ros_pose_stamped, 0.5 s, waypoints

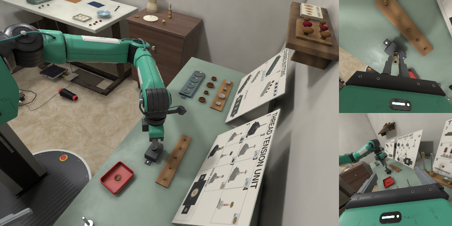R 551 -38 207, 30 95 -7, 94 -30 -17, 110. L 528 378 91, 0 0 -100, 71 -71 0, 19. Camera 795 40 695, -37 59 -72, 79 60 8
right_pose: {position: {x: 0.5512, y: -0.0383, z: 0.2070}, orientation: {x: -0.624, y: -0.383, z: -0.512, w: 0.449}}
right_gripper: {position: 0.1100}
left_pose: {position: {x: 0.5283, y: 0.3780, z: 0.0911}, orientation: {x: 0.924, y: 0.383, z: -0.003, w: 0.001}}
left_gripper: {position: 0.0192}

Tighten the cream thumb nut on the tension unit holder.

right_pose: {position: {x: 0.5512, y: -0.0384, z: 0.2070}, orientation: {x: -0.625, y: -0.383, z: -0.512, w: 0.449}}
left_pose: {position: {x: 0.5287, y: 0.3780, z: 0.0908}, orientation: {x: 0.989, y: -0.151, z: 0.001, w: 0.000}}
left_gripper: {position: 0.0000}
